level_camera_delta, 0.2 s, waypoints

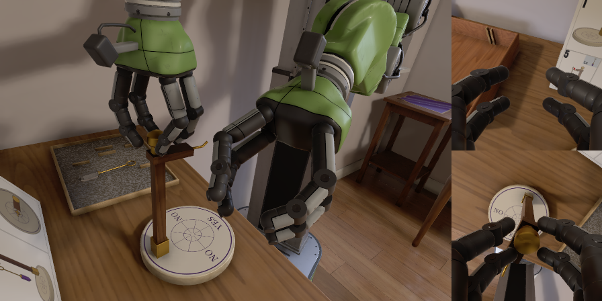R -76 183 344, 0 100 0, -91 1 42, 22, tips 19 -19 146, 18 19 147, -18 19 146, -18 -19 147. L 37 168 194, -48 54 -70, -83 0 56, 36, tips 18 26 146, 18 -26 147, -18 -26 147, -18 26 147. Camera 430, 5 49 87, 100 -10 0

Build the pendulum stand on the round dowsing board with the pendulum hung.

R500499501500447500501t500501500i500500500m500500500r500500500 L500500500500500500499t500501500i500500500m500500500r500500500
